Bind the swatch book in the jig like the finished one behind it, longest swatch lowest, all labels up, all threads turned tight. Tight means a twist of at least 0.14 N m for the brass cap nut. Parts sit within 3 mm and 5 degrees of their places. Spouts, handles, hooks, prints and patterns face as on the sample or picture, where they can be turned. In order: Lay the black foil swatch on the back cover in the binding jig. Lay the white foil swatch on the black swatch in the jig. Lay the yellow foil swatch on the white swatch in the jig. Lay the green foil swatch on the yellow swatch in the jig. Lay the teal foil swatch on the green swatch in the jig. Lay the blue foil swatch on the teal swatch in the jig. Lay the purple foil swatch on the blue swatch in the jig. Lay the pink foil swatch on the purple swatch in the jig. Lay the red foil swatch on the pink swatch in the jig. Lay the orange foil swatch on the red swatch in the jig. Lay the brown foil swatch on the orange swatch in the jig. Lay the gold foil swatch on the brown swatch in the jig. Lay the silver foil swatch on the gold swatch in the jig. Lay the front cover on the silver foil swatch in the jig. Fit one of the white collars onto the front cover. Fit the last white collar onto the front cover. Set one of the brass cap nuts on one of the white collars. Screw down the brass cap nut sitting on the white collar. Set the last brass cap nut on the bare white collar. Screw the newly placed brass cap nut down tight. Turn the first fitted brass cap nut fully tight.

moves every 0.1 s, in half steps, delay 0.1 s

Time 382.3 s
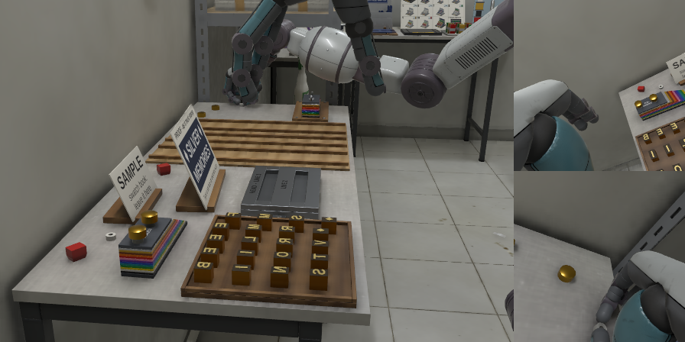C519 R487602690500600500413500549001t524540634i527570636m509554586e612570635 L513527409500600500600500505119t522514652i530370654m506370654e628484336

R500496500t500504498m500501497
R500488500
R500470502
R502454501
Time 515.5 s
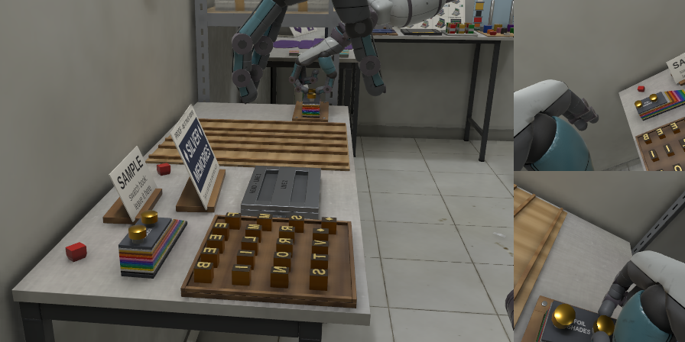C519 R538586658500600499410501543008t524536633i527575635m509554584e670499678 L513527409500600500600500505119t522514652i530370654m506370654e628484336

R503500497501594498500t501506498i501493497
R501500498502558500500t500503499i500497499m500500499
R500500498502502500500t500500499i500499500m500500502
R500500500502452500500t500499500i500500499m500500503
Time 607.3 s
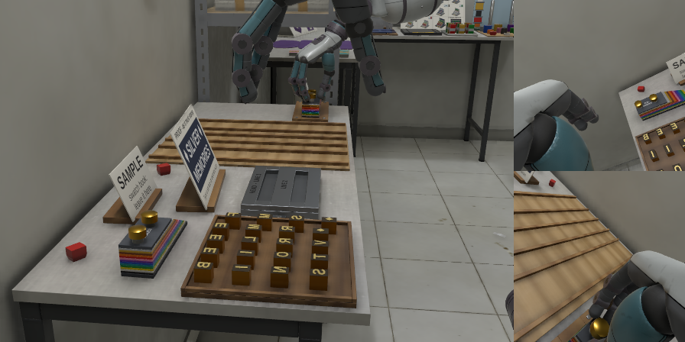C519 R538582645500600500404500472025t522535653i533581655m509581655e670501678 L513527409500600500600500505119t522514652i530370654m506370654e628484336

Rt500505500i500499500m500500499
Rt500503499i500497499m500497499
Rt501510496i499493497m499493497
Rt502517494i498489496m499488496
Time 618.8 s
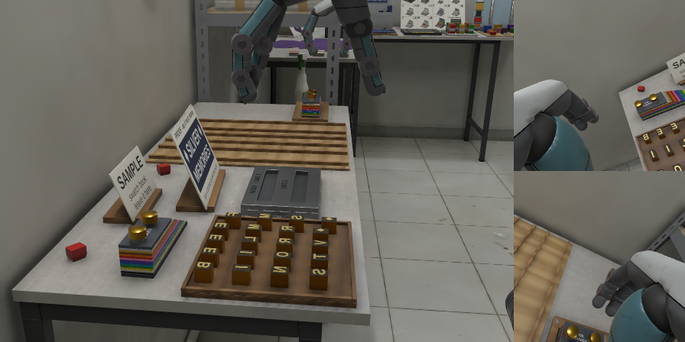C519 R547551643500600500406500534062t522517653i534599655m509599655e679488677 L513527409500600500600500505119t522514652i530370654m506370654e628484336

hold
hold
hold
hold
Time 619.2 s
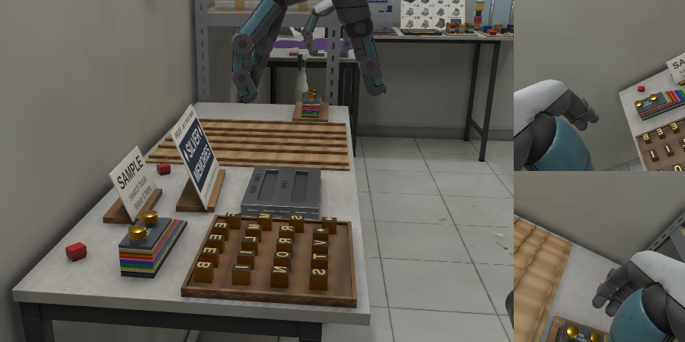C519 R547551643500600500406500534062t522517653i534599655m509599655e679488677 L513527409500600500600500505119t522514652i530370654m506370654e628484336

hold
hold
hold
hold
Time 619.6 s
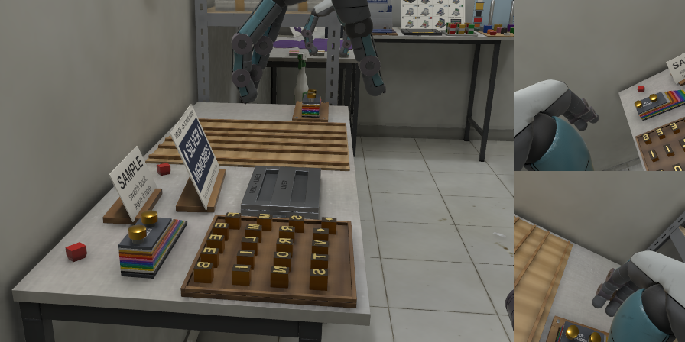C519 R547551643500600500406500534062t522517653i534599655m509599655e679488677 L513527409500600500600500505119t522514652i530370654m506370654e628484336

done
